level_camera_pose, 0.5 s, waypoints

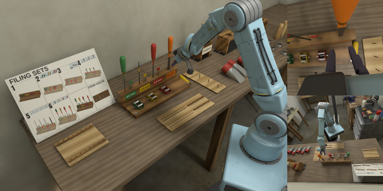R 157 665 1078, -38 81 44, 73 -4 69, 32. Camera 819, -1 63 77, 100 1 0
R539666520462581544573496569032

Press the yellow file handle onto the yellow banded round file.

R552688530489593535581489557032
